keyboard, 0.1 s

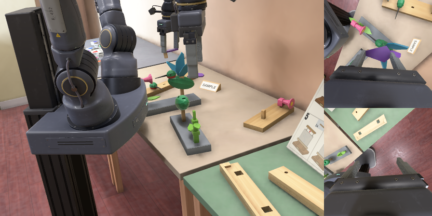R 51 233 783, 0 100 0, -17 0 -98, 110. L -3 364 1494, -9 100 2, 63 4 77, 72. Base. Camera 633, -4 39 92, 99 10 0

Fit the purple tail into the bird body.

L> d1 f1 s14 q5 j1 x10
